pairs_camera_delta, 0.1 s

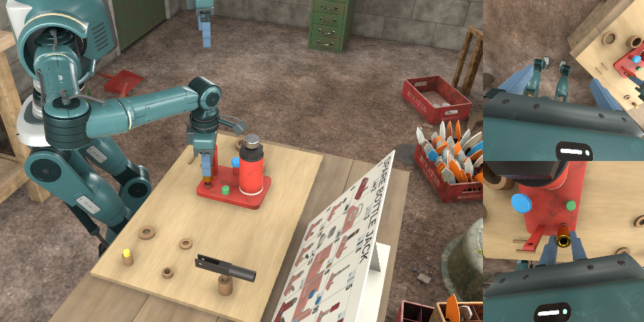R -85 15 1191, 0 79 61, -4 61 -79, 25. L -104 -357 1348, 0 79 61, 17 60 -78, 110. Base. Camera 828, 0 -79 -61

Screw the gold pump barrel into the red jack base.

R: position x=+0 y=+2 z=+2 grip=-25 | L: position x=+0 y=+0 z=+0 | base forward=+0 left=+0 turn_left=+0.0
